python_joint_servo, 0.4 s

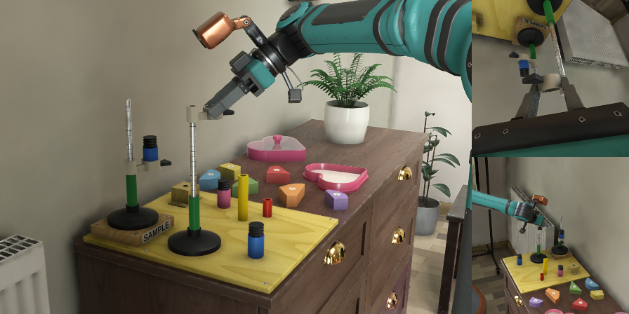R joints 20 -6 102 50 80 -90, 645 -37 267, 37 67 -64, -88 48 0, 37. Camera -212 608 493, 74 -61 -29, -63 -78 1
arm.servo_j([0.356, -0.104, 1.777, 0.879, 1.393, -1.564])
arm.gripper.move(0.037)

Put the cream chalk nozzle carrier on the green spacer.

arm.servo_j([0.357, -0.090, 1.916, 0.905, 1.296, -1.686])
arm.gripper.move(0.034)
